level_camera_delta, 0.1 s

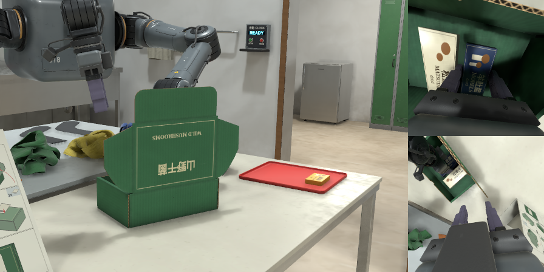R -230 169 1182, 21 98 3, 14 0 -99, 43. L -76 443 1346, 0 100 0, 81 0 59, 62. Base. Camera 465, 1 19 98, 100 -3 0

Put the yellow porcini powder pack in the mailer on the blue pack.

R500500500 L500458499500500500500 B500500500
